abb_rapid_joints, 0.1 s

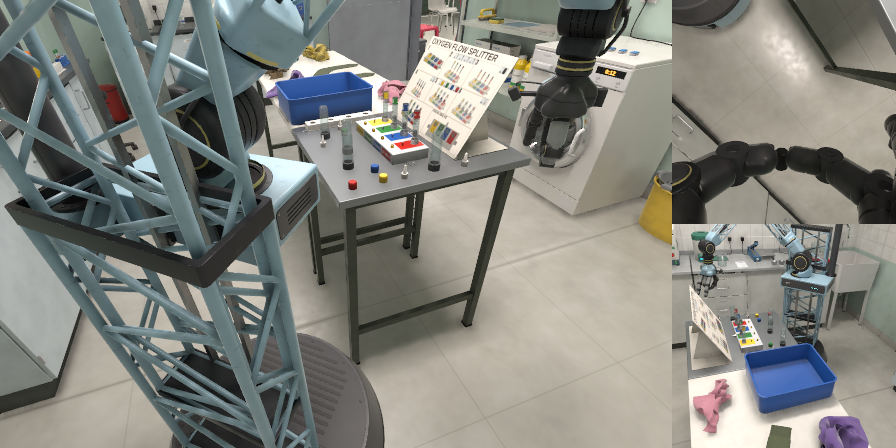R joints 83 41 44 103 -36 51 -24, 474 -513 924, 1 0 -100, 100 2 1, 6, tips 0 -18 158, 30 101 174, 0 12 160, -30 100 174. Torso joints 465. Base. Camera -334 -398 1290, 72 35 -60, 40 -91 -5
MoveAbsJ [83.4,40.7,44.5,103.2,-35.9,50.9,-23.5], vmax, fine, tool0;
g_MoveTo 6.1;
Set_thumb [0.0,-17.7,157.7];
Set_index [30.3,101.1,173.7];
Set_middle [0.0,11.7,159.8];
Set_ring [-30.3,99.9,173.7];
Set_torso [464.6];
Set_base [0.0,0.0,0.0];

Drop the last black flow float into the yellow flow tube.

MoveAbsJ [88.6,37.4,52.0,106.1,-34.8,55.5,-35.9], vmax, fine, tool0;
g_MoveTo 0.0;
Set_thumb [0.0,-15.0,156.5];
Set_middle [0.0,6.7,157.3];
Set_ring [-30.3,100.0,173.7];
